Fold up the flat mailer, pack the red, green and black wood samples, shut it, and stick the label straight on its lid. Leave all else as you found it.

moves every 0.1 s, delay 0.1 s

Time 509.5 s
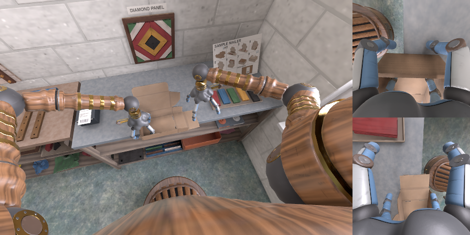C559 R542691382519598501449511415195t500390679i610500679m500610678r390500678e621610336 L444714352501600500412500548112t500564679i564500679m498433679r436500679e365588312

R496501499503496500500 Lm496494502
R499500499501499500500 Lm498495502r492502502
Lm499497501
Lm499498501
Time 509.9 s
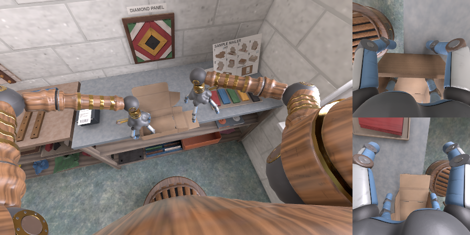C559 R540691382520598506454515412195t500390679i610500679m500610678r390500678e620609337 L444714352501600500412501547115t500564679i564500679m496430679r436500679e365588312

Lm500500501r491502501
Lm501501501
Lm501502501
R499500499 Lm502502501
Lm502503501r490501502
Lm503504501
Lm503505501
Lm504506501
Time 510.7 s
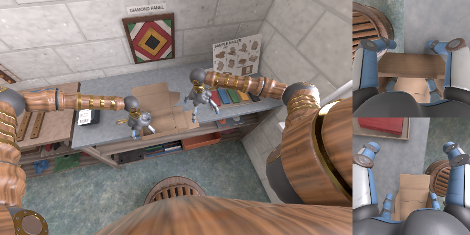C559 R540691382520598506454515412195t500390679i610500679m500610678r390500678e620609337 L445714352501600500412501547114t500564679i564500679m497431679r437501678e365588311

Rt500499500i501500500m500501500r499500500 Lr489500502
Rt500493496i508500497m500508497r492500497 Lm505507501
Rt500483489i518500491m500518491r482500491 Lm505508501r488500502
Rt500477484i523500486m500523486r477500486 Lm505509501
Rt500481485i520500486m500520486r480500486 Lm506509501
Rr488500491 Lm506510501r487500502
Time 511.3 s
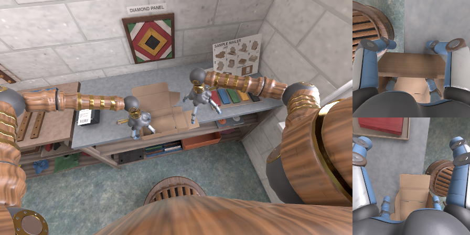C559 R540691382520598506454515412195t500373668i626500671m500626671r374500671e620609337 L445714352501600500411501546114t500564679i564500679m498431679r437501678e365588311

Rt500497496 Lm506510501r487499502
Lm507511500
Lr486499502
R500500498t500502502i498500501m500498501r502500501 Lm507512500
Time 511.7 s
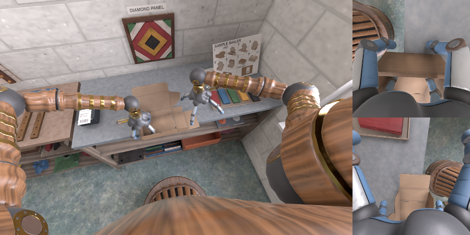C559 R540691382520598506454515412195t500363659i638500662m500638662r362500662e620609337 L445714352501600500411501546113t500564679i564500679m499432679r436501679e365588311

R501500494500501500500 Lm505511500r488499502
R500504490500502500500
R498511489500503500500 Lr490498502
R494517489 Lm502506500
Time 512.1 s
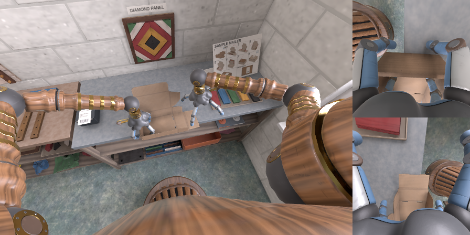C559 R540692380520598506453515413195t500365661i636500663m500636663r364500663e621610336 L445714352501600500411501546107t500564679i564500679m502438679r433501679e365588311

R489523492500501500500 Lm501505501r491498502
R488524494 Lr492498502
R489519496 Lm500504501
R492511497t500505504i494500503m500494503r506500503 Lm500503501r493498502
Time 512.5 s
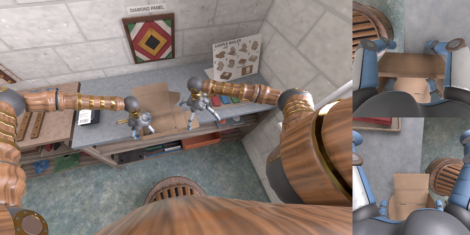C559 R537702376520598505451515414195t500365661i636500663m500636663r364500663e618616335 L445714352501600501411501546107t500564679i564500679m503438679r433501679e365588311

R493504498 Lm499503501
R493500498i494500503m500494503r505500503 Lm499502501r494498502
R493498498t500504503i495500503m500501499r505500503 Lm498502501
R493498498500500501500t500508507i495500504r509501506 Lm498501501r495498502
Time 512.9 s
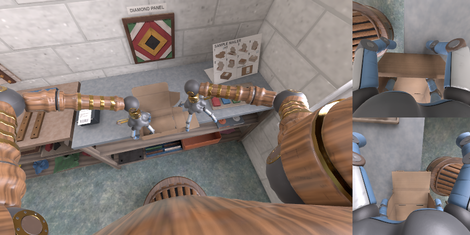C559 R534704375520598505451515414195t500369664i631500665m500631665r369499665e615618335 L445714352501600501412501547107t500564679i564500679m502438679r433500679e365588311

R494498499t500509507i495500504 Lm497501501
R495499499500500501500i491500506m499502499r506501504 Lm497500501r496498502
R495499498500500501500t500503502i493500504r505501503 Lm496500501
R495498498500500501500t500506504i491500506r509501506 Lr497498502
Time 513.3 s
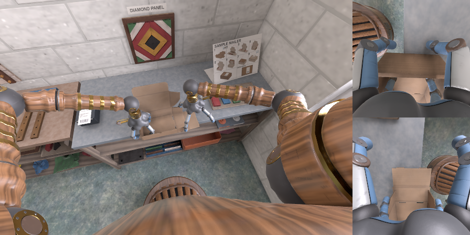C559 R531704375519598505450514414195t500379672i624500670m501631665r378499671e614619335 L444714352501600501412500547108t500564679i564500679m502437678r433500679e365588311

R494498498499500501500t500509506i496500503r504501503 Lm495500502
R494499498499500501500t500509506i492500505r507501505 Lm495499502
R495500498500500501500t500508503r505501503 Lr498498502
R494500498500500501500t500507501i491500503r509502503 Lm495499501
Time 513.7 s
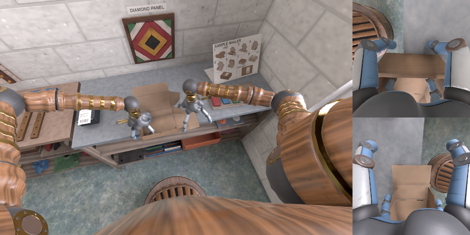C559 R529703374517598504450512414195t500387678i615500676m500632664r385498676e614619336 L444714352501600501412500547108t500564679i564500679m502437679r433500679e365588311

R494501498t500506500i495500502 Lm494498501r499499501
R493502498499499501500t500502500i492500501r509502501 Lr500499501
R493502498r505502500 Lm493498502
R494502498500500501500t500501500i491500500r508502500 Lr501499501
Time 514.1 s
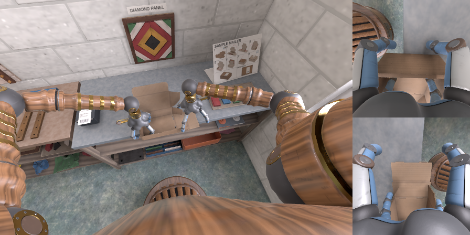C559 R527703374515599504450511414195t500395679i606500679m501632664r395498679e613620336 L444714352501600501412500547108t500564679i564500679m502437678r433500679e365588312

R494502498t500502500i490500500r504502500 Lm493497502
R494501498500500501500t500503500i489500500r507502500 Lm492497502r502499501
R493501498500500501500t500504500i497500500r508502500
R493502498500500501500t500508500i495500500r510502500 Lm492496502r503499501
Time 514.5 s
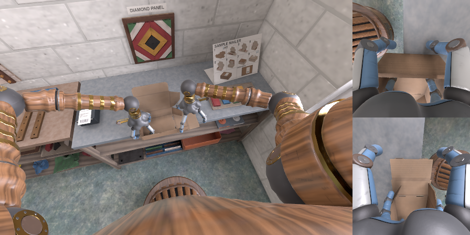C559 R524704373513599503450509414195t500397679i594500679m501632664r404498680e612621335 L444714352501600501412500547108t500564679i564500679m502437679r433500679e365588312

R492502498500500501500t500507500r503502500
R491501498t500506500i492500500r505502500 Lm491496502r504499501
R491501498500501501500t500504500i490500500 Lm491495502
R491502498t500504500i489500500r507502499 Lr505499501
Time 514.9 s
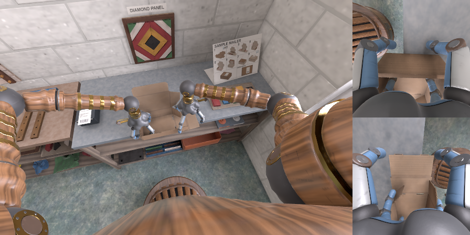C559 R522705372511599503450508414195t500405679i589500679m501632664r412498680e611622335 L444714352501600500412500548108t500564679i564500679m501437679r433500679e365588312

R491502498500500501500t500504500i491500500r508502499
R489502497t500504500r510502500 Lm490495502r506499501
R489501497500501500500t500504500i496500500r505501500 Lm490494502
R489501497500501500500t500504500i492500500r505501500 Lr507499501
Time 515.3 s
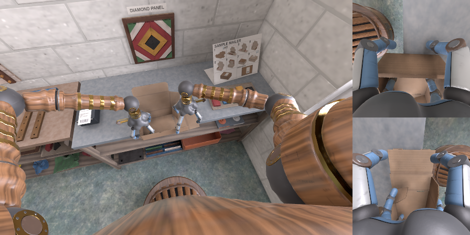C559 R517706371508600502450506414195t500412679i577500679m502633664r424499679e609624336 L444714352501600500412500548109t500564679i564500679m501436679r433500679e365588312

R488502497500500500500t500504500i496500500r505502500
R489502497500500500500t500505500i495500500r505502500 Lr507499501
R491501498500500500500t500505500i495500500r505502500
R493501498500500501500t500504500 Lr507499501
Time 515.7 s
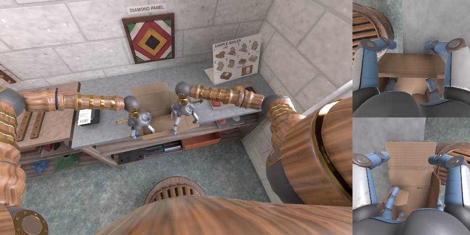C559 R513706370507600502449505414195t500417679i571500679m501633664r432499679e606625336 L444714353501600500412501548111t500564679i564500679m497434679r434500679e365588312

R492501497t500504500i495500500 Lm496497501
R493501498500500501500t500504500 Lm497498501
R495501499t500504500 Lm498498501r507499500
R500500500t500504500
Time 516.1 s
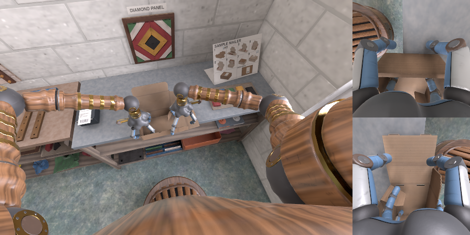C559 R510707369505600502449504414190t500423679i566500679m500633664r436499679e605626336 L444714353501600501412501547112t500564679i564500679m496433679r434500679e365588311

R508499502t500503500 Lm499499501
R516499504t500503500 Lr507499500
R521500505t500503500 Lm500500502
R519500504 Lm500500502
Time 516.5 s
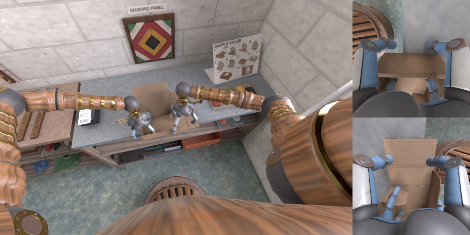C559 R514707370505600502449504414186t500427679i565500679m500633664r436500679e608626335 L445714353501600501412501547112t500564679i564500679m497433679r435500679e366588311

R510500502t500502500 Lm501500502r507499500
Lm501500502
R500500500 Lm501500502
Rt500501500 Lm501501502
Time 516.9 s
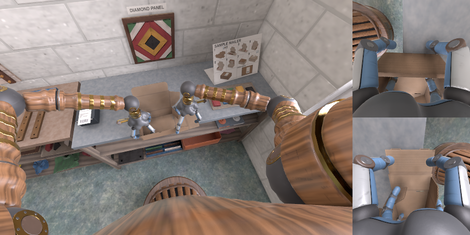C559 R518707371505600502449504414184t500429679i565500679m500633664r435500679e611625333 L444714353501600500412501547111t500564679i564500679m498434679r435500679e365588311

Rt500495500 Lm502501502
Rt500496500i489500498m500490505r511500498 Lr507499501
Rt500509499i473500494m500475512r527500494
Rt500524496i460500487m500459515r540500487 Lm503501501
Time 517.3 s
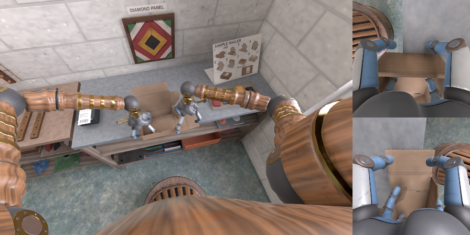C559 R519707371505600502449504414185t500426679i562500679m500632665r438500679e611625333 L445714353501600500412501547111t500564679i564500679m498434679r435500679e365588311

Rt500528494i463500485m500454512r537500485
Rt500494501i522500506m499503500r478500506 Lm503502501
Rt500486503i538500511m498455500r462500511 Lr506498500
Rm497451498 Lm504502501
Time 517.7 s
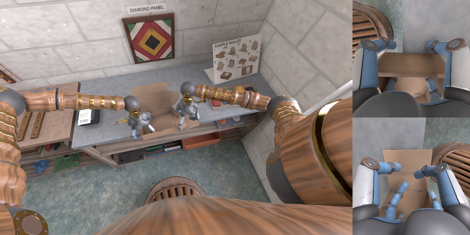C559 R519707371505600501450504413130t500449676i529500670m503598678r471500670e611625333 L445714353501600501411501546111t500564679i564500679m498434679r436501679e365588312

R496499500m496446496
R487499497500500500500m496469493 Lm504502501r505497500
R478500493500499500500i502500500 Lm505502501
R475500492m497496499
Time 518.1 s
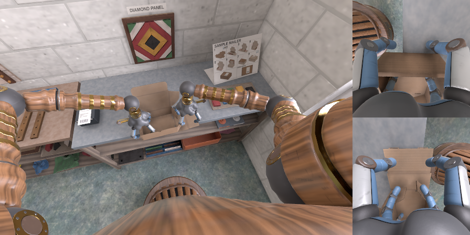C559 R516707371505600502450504413092t500435678i564500679m501547675r437500678e610625334 L444714353501600500411501546111t500564679i564500679m499434679r436501679e365588311

R475500491m497506502r498500500 Lm505503502r504497501
R478500491m497513504
R482500493m497517505
R488500495m499519505r497501501 Lr503496501
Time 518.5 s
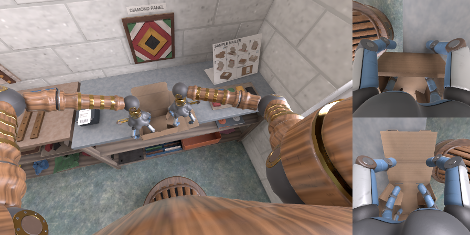C559 R507707368505600501451504413088t500435678i564500679m499543674r437499678e603627336 L445714353501600500411501546110t500564679i564500679m499435679r437501679e365588311

R497500498m500516503
R512500502m501514502 Lr503496501
R526500506m501510501 Lm505504501r502497501
R537499509m502507500 Lr502497501
